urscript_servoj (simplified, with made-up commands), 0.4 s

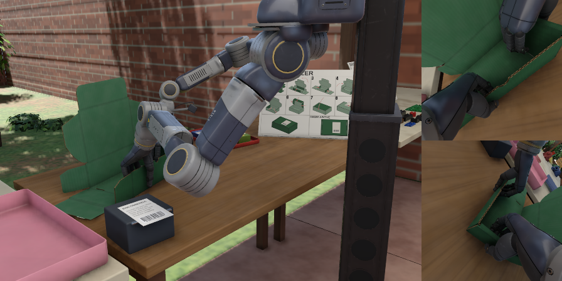R joints 30 82 -112 69 112 -47 -58, 533 -106 807, 5 -19 -98, 9 98 -18, 23, tips 15 32 123, 21 70 125, 4 70 125, -13 67 121, -28 69 109. L joints 31 42 -73 88 29 -77 33, 499 71 796, -22 -1 -98, -95 22 21, 0, tips 18 -38 123, 24 -51 124, 5 -51 123, -12 -49 120, -27 -53 110. Torso joints 566. Base. Camera -80 1062 1255, 34 -90 -28, -94 -34 -3
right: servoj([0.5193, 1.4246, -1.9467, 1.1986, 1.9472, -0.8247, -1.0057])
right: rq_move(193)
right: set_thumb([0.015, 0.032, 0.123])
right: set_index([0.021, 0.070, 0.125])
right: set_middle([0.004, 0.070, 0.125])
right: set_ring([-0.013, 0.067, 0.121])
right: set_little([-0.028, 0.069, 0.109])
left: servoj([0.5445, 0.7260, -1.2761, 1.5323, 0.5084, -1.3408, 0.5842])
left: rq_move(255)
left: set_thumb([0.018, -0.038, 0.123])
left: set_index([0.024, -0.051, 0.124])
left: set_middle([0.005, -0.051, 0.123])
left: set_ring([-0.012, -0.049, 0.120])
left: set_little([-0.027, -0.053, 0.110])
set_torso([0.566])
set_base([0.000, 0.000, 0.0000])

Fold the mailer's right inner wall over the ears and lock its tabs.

right: servoj([0.5000, 1.4477, -1.9760, 1.2005, 1.9537, -0.8143, -0.9860])
right: rq_move(255)
right: set_thumb([0.018, 0.062, 0.110])
right: set_index([0.021, 0.054, 0.120])
right: set_middle([0.005, 0.060, 0.122])
right: set_ring([-0.012, 0.061, 0.120])
right: set_little([-0.028, 0.068, 0.109])
left: servoj([0.5461, 0.7161, -1.2855, 1.5200, 0.5084, -1.3338, 0.5779])
left: set_thumb([0.020, -0.067, 0.109])
left: set_index([0.020, -0.038, 0.117])
left: set_middle([0.004, -0.047, 0.120])
left: set_ring([-0.012, -0.048, 0.120])
set_base([0.000, 0.000, -0.0001])
